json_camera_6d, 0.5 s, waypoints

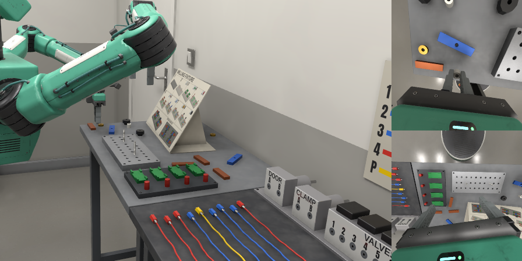R -180 -172 1359, -6 96 29, -58 -27 77, 110. L -420 -46 1768, -6 96 29, 41 28 -87, 16. Base. Camera 549, 6 -96 -29
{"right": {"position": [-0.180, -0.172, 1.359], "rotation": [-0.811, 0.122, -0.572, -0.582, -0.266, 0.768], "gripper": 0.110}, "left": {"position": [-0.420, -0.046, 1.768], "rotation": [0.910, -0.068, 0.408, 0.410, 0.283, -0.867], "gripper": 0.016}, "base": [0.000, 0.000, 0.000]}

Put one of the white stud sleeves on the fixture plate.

{"right": {"position": [-0.179, -0.172, 1.359], "rotation": [-0.811, 0.123, -0.572, -0.582, -0.267, 0.768], "gripper": 0.110}, "left": {"position": [-0.369, -0.090, 1.698], "rotation": [0.910, -0.066, 0.409, 0.410, 0.285, -0.867], "gripper": 0.008}, "base": [0.000, 0.000, 0.000]}
